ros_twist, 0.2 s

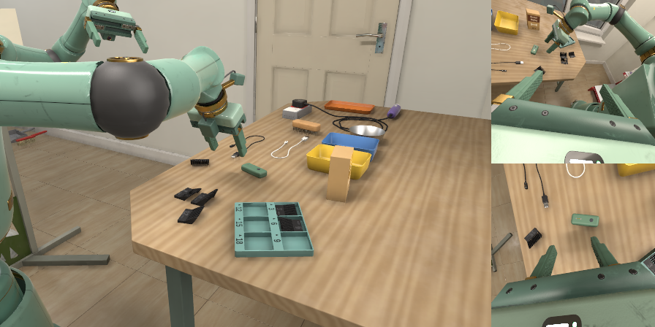R 621 -102 83, 37 30 -88, 62 -79 -1, 66. L 445 166 289, 13 -85 -51, -95 -26 20, 110. Camera 338 -851 383, 37 84 -39, 92 -40 1

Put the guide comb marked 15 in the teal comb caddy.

right_twist: {linear: {x: -0.044, y: 0.134, z: -0.007}, angular: {x: -0.04, y: 0.03, z: 0.68}}
right_gripper: {position: 0.066}
left_twist: {linear: {x: 0.000, y: 0.000, z: 0.000}, angular: {x: 0.00, y: 0.00, z: 0.00}}
left_gripper: {position: 0.110}
